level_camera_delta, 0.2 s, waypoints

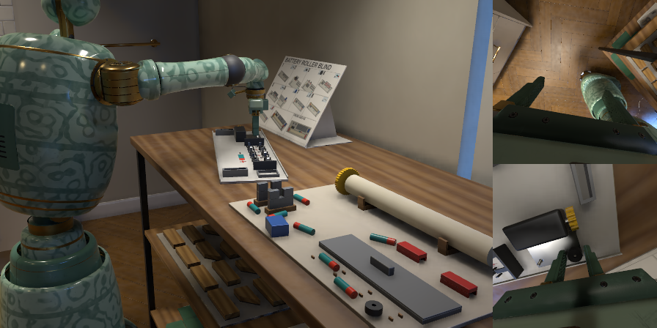R 29 414 1728, 0 100 0, -3 0 100, 33. L -681 314 1859, 0 100 0, 81 0 -58, 110. Base. Camera 442, 0 30 95, 100 1 0

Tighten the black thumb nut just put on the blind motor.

R499500500500449500467 L500500500 B500500500
